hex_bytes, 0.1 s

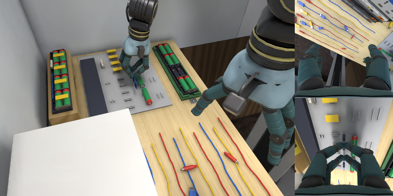R -49 500 598, -18 98 -4, 94 18 28, 0, tips 19 -6 130, 19 7 130, -19 6 131, -19 -6 131. L 146 292 220, 0 100 0, -73 0 68, 112, tips 19 66 131, 19 -66 131, -19 -66 131, -19 66 131. Base. Camera 561, 0 73 69, 100 0 0

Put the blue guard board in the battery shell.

7F88F97D58457ED802FFF80080080080080080080080080080080080080B7FD805800800800000800800800800800800800800800800800800800800800
